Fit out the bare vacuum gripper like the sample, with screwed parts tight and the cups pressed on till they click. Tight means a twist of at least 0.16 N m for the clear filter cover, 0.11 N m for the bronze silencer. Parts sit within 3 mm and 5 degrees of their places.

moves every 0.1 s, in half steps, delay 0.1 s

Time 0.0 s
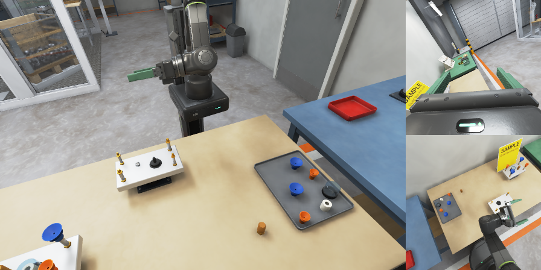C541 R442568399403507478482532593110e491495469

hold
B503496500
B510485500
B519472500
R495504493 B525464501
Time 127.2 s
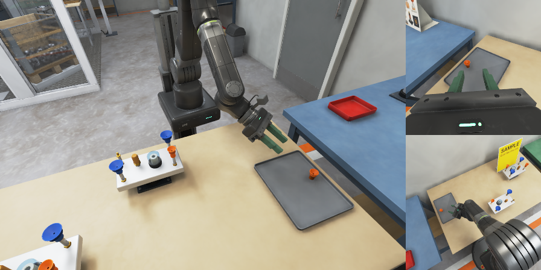C541 R565621365575554462455500411043e500508427

R584538484499486497500
R565534486501492498500
R543526490
R523520494
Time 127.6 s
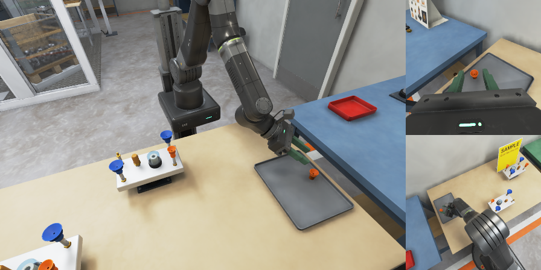C541 R582629362579553470464500407043e510516419

R511516496
R504510497
R503506499
hold
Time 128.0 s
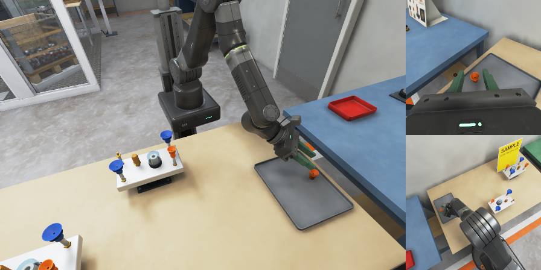C541 R585632361579553469464500407043e512518417

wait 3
R497498501
R495498502
hold
hold
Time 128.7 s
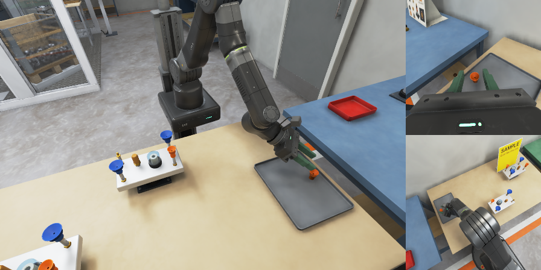C541 R584632361579553469464500407043e512518417

R499498502
hold
R500500500
R507514499
R513530496
R517540493
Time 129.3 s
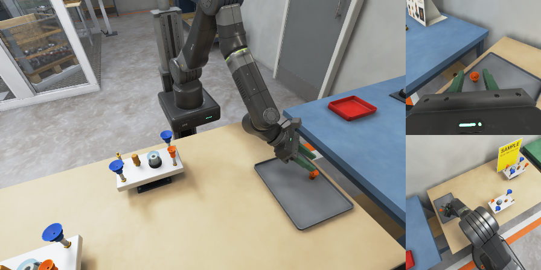C541 R585635360579553469464500407043e513519416

R517540493
R513532496
R508522497
R504514500
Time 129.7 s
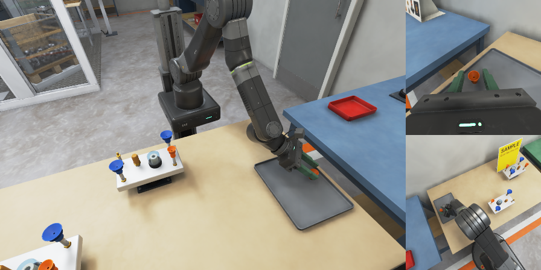C541 R589643359579553469464500407043e517527410

R502510501498500499475
R502506501
R500502500
hold
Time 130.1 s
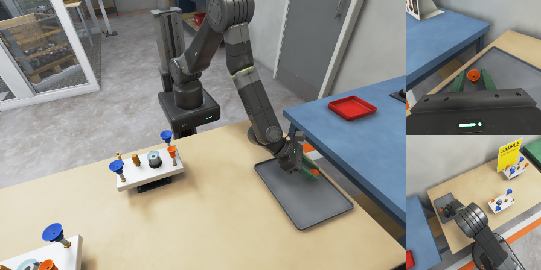C541 R590645358579553469464500407026e518529409

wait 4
R499498502500500500497
hold
hold
R490480502
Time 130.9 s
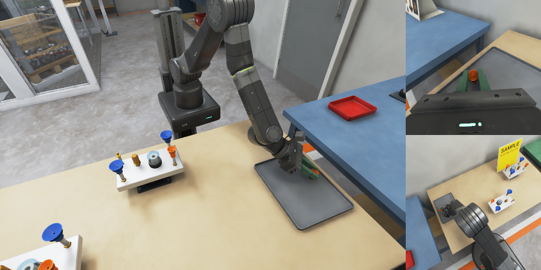C541 R590645358579553469464500407021e518529409

R479460503
R452446503500502500500
R427440504500506500500
R409440504500512500500
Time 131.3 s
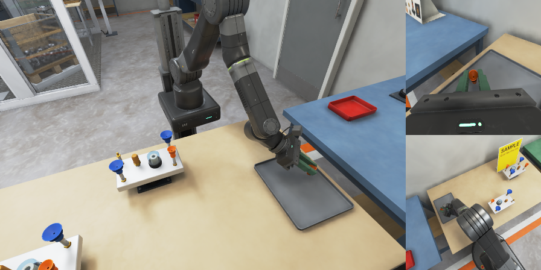C541 R583636359579553468462500407020e510519415

R403446503500518500500
R399452501500522500500
R397456500500524500500
R394458501500526500500
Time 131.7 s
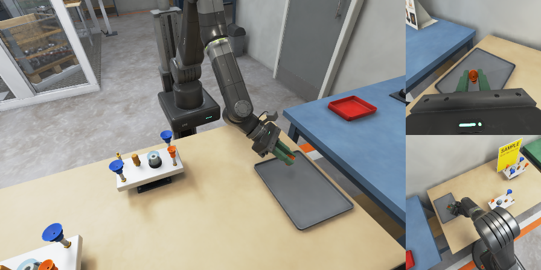C541 R561625359573553457450500414020e496508424

R394462501500526500500
R394464501500524500500
R392464502500524500500
R392466502500526500500
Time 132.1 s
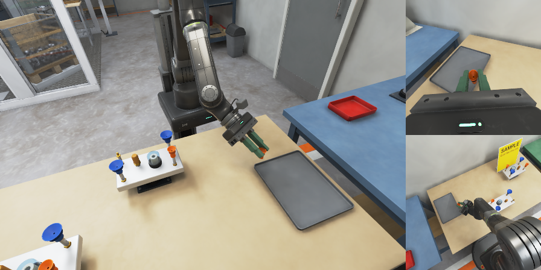C541 R537617359564553444434500425020e484501435

R392468502499526502500
R390470501499526502500
R389472503502526501500
R389474503502526501500
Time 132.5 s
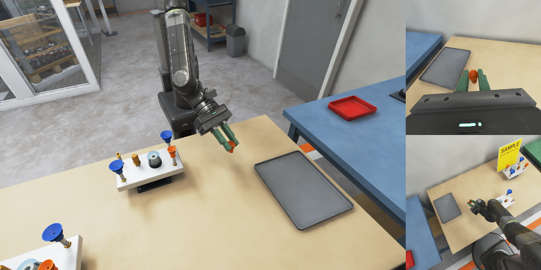C541 R513610359552553433421500439020e476496447

R389474503500526500500
R388476500500526500500
R387478502499526502500
R387478502499526502500
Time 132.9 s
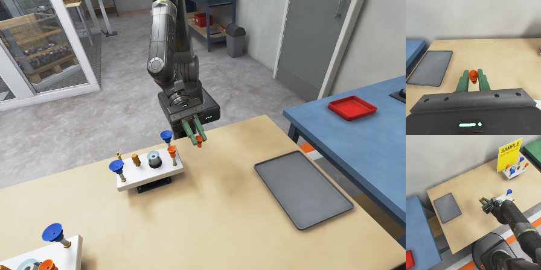C541 R488604360538553424411501455020e471494456

R387480502500526500500
R386482501500526500500
R386486501499526502500
R385488503501526503500
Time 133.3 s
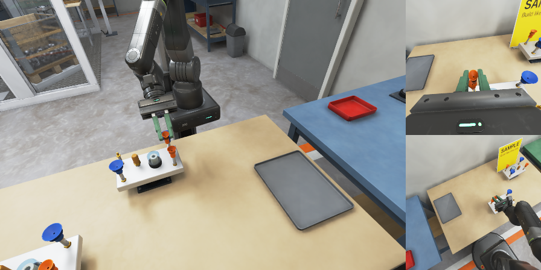C541 R463600361523553418404501473020e468493461

R385492503502526501500
R385498503499526502500
R389508503499522502500
R403526503500516500500
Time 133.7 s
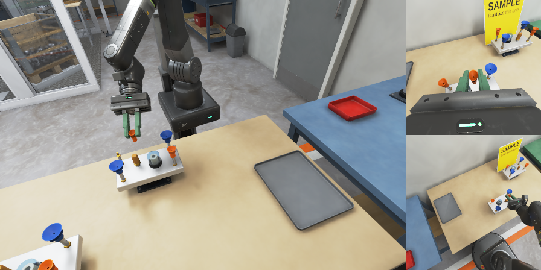C541 R438600362508553415400500491020e463494460

R421540501500510500500
R457540501
R487532500
R502522501
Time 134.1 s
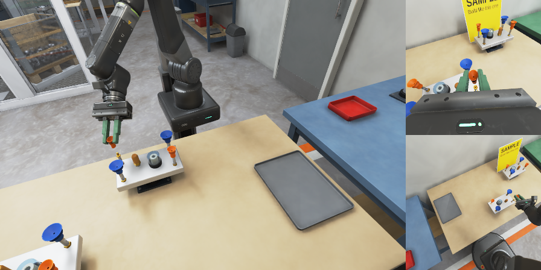C541 R424607362503553415400501497020e454497452

R502514501
R502506501
R502504501
hold
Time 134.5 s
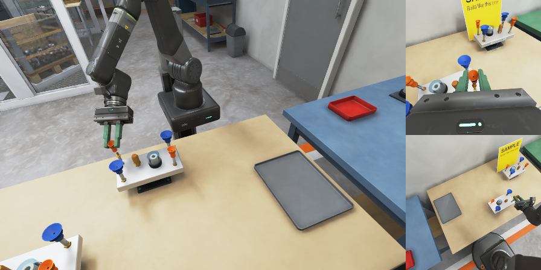C541 R424610362503553415400500497023e452498450

hold
R502500501500500500492
hold
R502498501
hold
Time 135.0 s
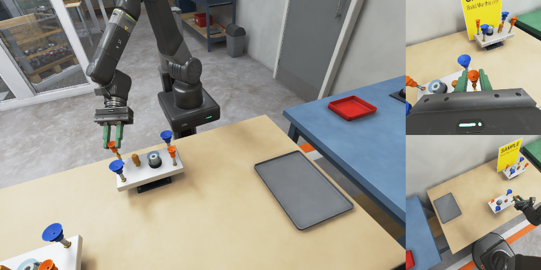C541 R424611362503553415400500497026e452498450

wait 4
R505500503
hold
hold
hold
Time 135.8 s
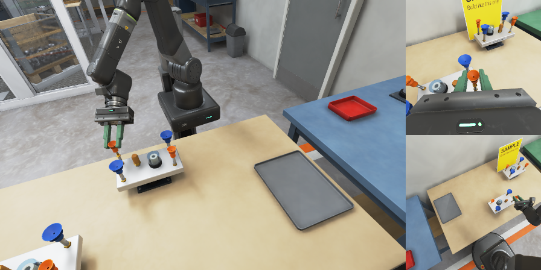C541 R425611362503553415400500497026e452498450

R503504504
R504508506
R503512504
R504512502
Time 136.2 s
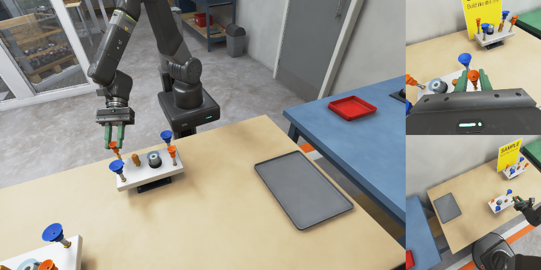C541 R425612363503553415400500497026e451498449

R502510501
R502508501
hold
hold
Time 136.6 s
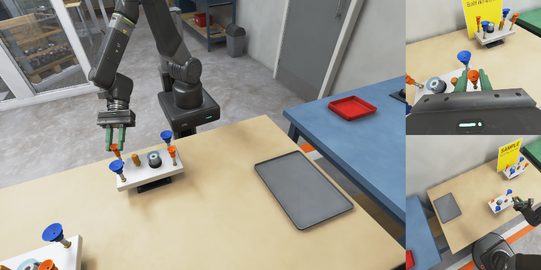C541 R425614363503553415400500497026e449499447

hold
R504500502
R504504502
R502508501
R502508501
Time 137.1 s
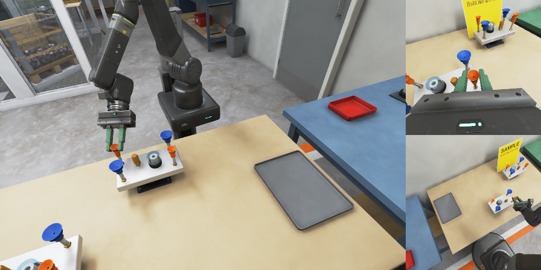C541 R425615363502553415400500497026e448499446

R504506502
R504506502
R504508502
R504512502
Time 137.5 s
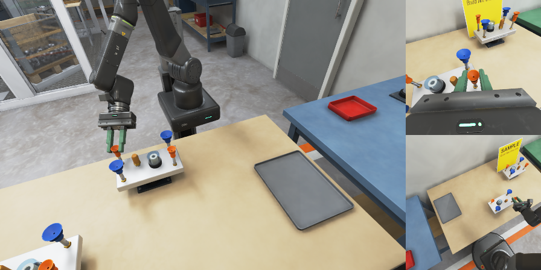C541 R425616363502552415400500497026e447500446

R502516501
R502518501
R504520502
hold
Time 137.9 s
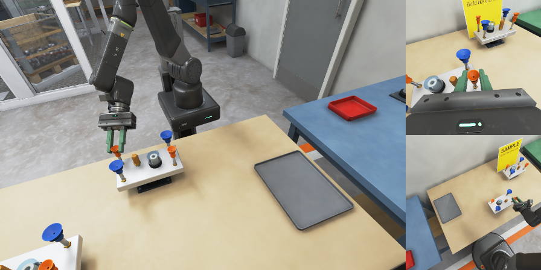C541 R425616363503551414400500497026e446500445

hold
R504510502
R504500502
R504498502
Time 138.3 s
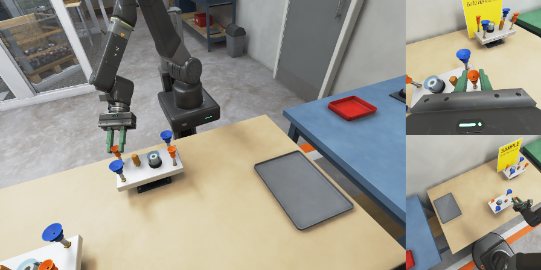C541 R425616363503552415400501497026e447500446

R504496502
hold
hold
R504496502499500502518
R504498502
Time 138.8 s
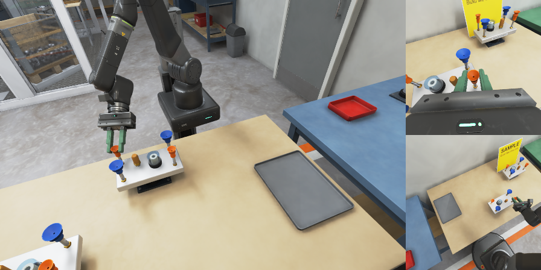C541 R425616363503553415400501497026e447500446

hold
hold
hold
hold
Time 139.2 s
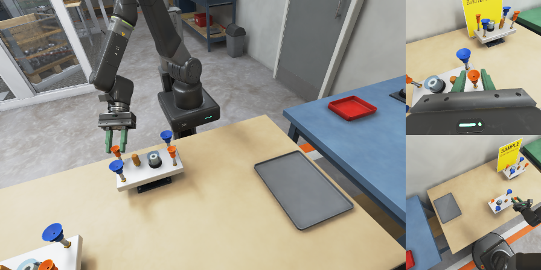C541 R425616363503553415400500497044e448500446

hold
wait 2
R500486504
R502470510
R503450521
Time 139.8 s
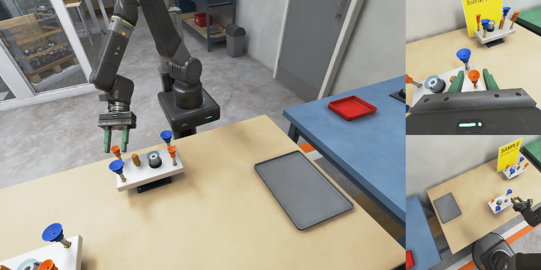C541 R425614363502553415400500497044e450498449

R501438530500500500520
R500432540
R501432547502500501531
R501436552
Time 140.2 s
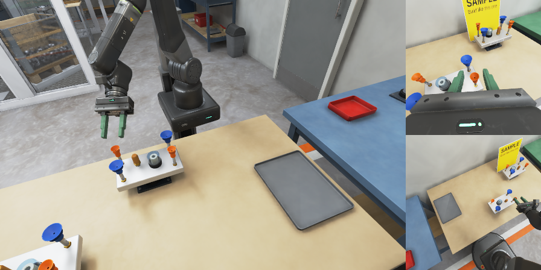C541 R425601371503553415400500497044e462493464

R500442549500500500500
R500456536
R501472521
R501488507
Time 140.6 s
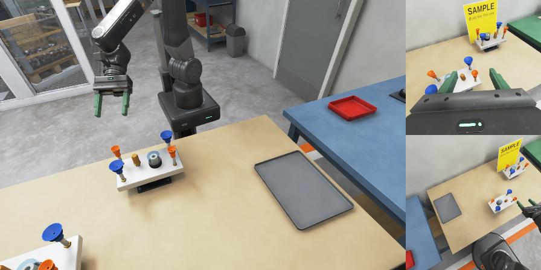C541 R425590380503553415400500497075e472491475

R501496503
hold
hold
hold
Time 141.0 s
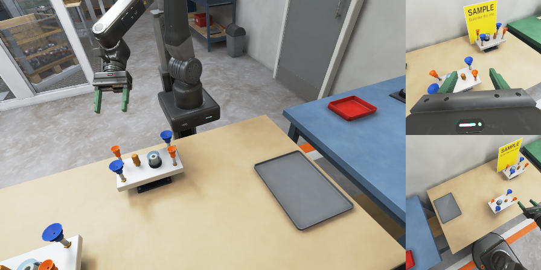C541 R425589380503553415400500497075e473491476

hold
R501500498
hold
R501500498
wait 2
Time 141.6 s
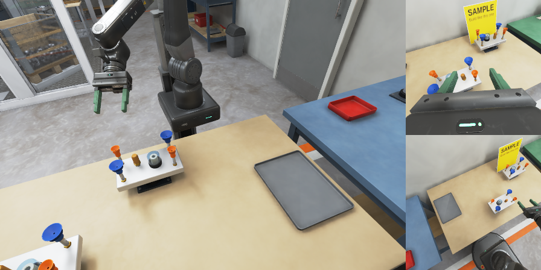C541 R424589380503553415400500497075e472491476

hold
hold
hold
hold
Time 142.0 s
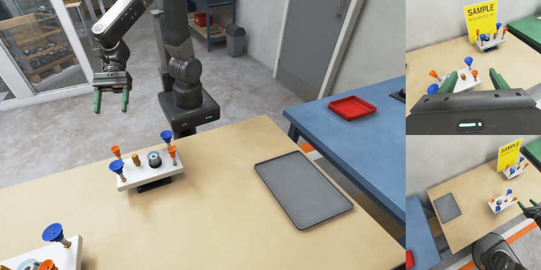C541 R424589380503553415400500497075e472491476

hold
hold
hold
hold
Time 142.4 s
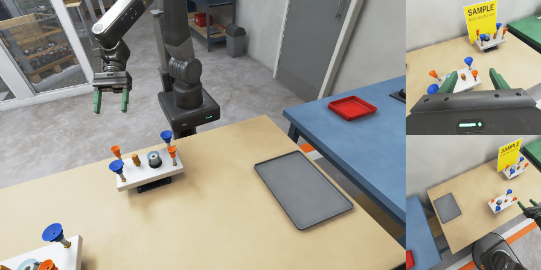C541 R424589380503553415400500497075e472491476

done
